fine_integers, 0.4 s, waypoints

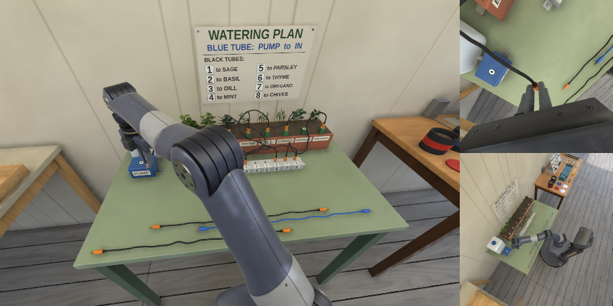R 503 379 178, 0 -1 -100, -59 -81 0, 12. Base. Head -6 41. Camera 25 146 609, 75 -8 -66, -10 -100 0
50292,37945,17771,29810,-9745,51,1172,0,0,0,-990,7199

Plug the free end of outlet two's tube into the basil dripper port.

56932,29766,20377,29402,-6194,5734,43,6,-2,4,-984,7202
